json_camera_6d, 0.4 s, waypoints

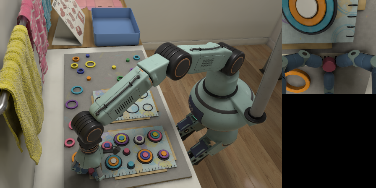R -180 281 881, -9 73 67, -31 62 -72, 25, tips 0 -21 132, 19 10 133, -18 10 133. Base. Camera 839, 9 -73 -68
{"arm": {"position": [-0.180, 0.281, 0.881], "rotation": [0.945, 0.277, -0.172, -0.313, 0.622, -0.718], "gripper": 0.025, "thumb": [0.000, -0.021, 0.132], "index": [0.019, 0.010, 0.133], "middle": [-0.018, 0.010, 0.133]}, "base": [0.000, 0.000, 0.000]}

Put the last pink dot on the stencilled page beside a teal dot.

{"arm": {"position": [-0.180, 0.282, 0.882], "rotation": [0.945, 0.277, -0.172, -0.313, 0.622, -0.718], "gripper": 0.017, "thumb": [0.000, -0.016, 0.132], "index": [0.014, 0.008, 0.133], "middle": [-0.014, 0.008, 0.133]}, "base": [0.000, 0.000, 0.000]}
